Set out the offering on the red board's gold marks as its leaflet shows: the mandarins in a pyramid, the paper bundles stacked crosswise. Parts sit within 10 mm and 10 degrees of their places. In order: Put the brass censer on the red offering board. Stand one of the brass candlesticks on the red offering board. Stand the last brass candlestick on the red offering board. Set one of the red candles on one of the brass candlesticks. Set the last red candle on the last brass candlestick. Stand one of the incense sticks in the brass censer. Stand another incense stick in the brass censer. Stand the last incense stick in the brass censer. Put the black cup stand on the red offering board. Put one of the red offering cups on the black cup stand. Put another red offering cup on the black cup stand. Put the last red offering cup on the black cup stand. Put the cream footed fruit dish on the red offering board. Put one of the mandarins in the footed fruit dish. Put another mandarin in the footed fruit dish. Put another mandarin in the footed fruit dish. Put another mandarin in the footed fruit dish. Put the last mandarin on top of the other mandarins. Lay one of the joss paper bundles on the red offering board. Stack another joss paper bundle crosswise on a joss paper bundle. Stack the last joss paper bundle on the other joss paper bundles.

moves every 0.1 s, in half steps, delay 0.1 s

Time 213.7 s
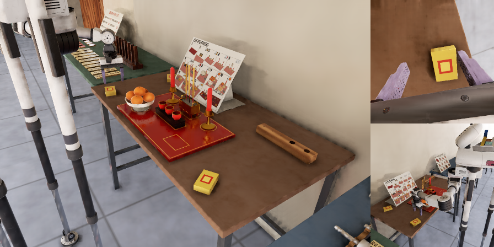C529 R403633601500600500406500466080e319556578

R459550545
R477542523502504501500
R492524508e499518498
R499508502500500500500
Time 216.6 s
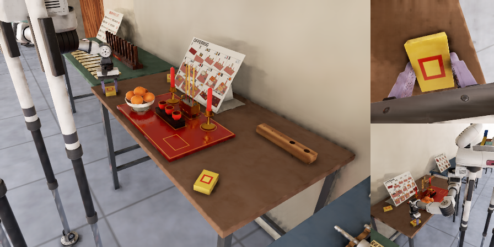C529 R395651609500600500405500469054e316565575

R500464500
R503434497
R510414491e495456497
R520406484500498500500
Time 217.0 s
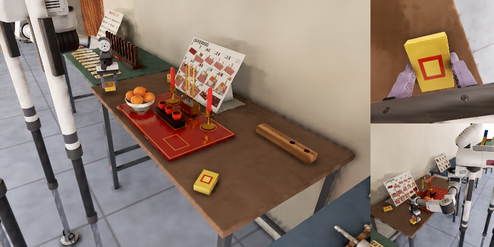C529 R396642609500600500405500469054e316561575

R532412474500496500500
R548424464500496500500
R559436452500496500500
R571450443500496500500e542484540
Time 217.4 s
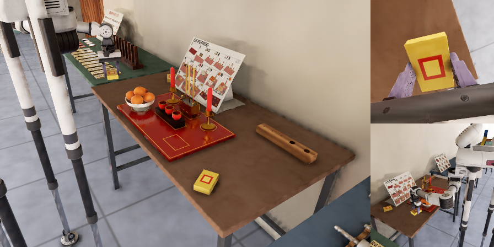C529 R403624602500600501406500467054e317551576

R580462436498496501500
R587476432498496501500
R588486429500494500500
R590492429499494498500
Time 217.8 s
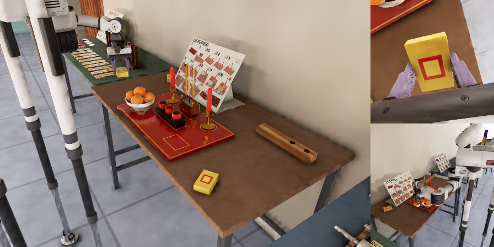C529 R420617588499600500407499464054e329548586

R588492429499496498500
R588492428499496498500
R587494424499496498500
R584494420500496500500
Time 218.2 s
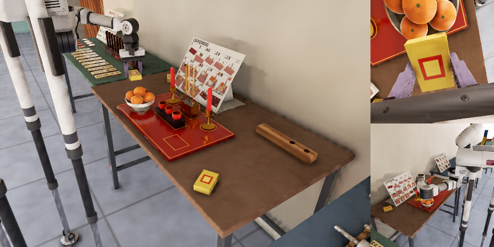C529 R439615573500600500408500461054e350547598

R579492418500496500500
R574492415499496498500
R571492412498496499500e621504510
R566492409498496499500e626504498
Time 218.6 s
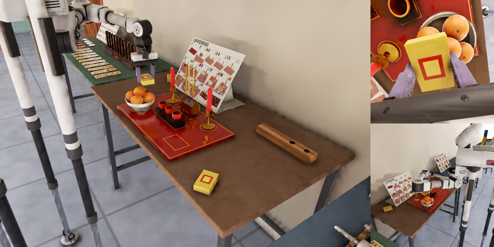C529 R455614555500600500409500458054e377545604

R562494404500494500500e628502491
R557494401e626496481
R552492398499496498500
R548492399499496498500
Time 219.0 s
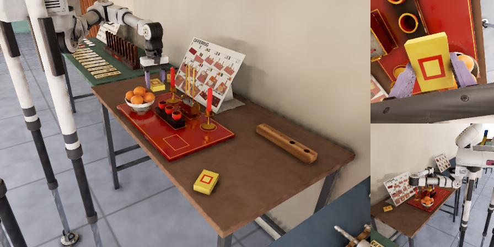C529 R468613534500600500411500455054e404545601

R546492398500496500500
R545494396500496500500
R545496394498494499500
R544504396
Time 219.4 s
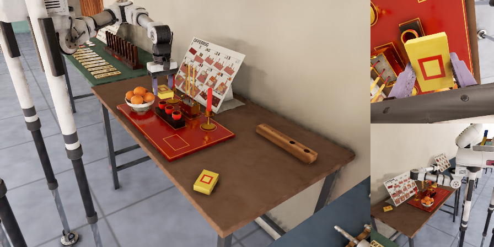C529 R477611512500600500412500452054e428544591

R543514401500496500500
R539532408500496500500
R535550417499496498500
R529570434499496498500
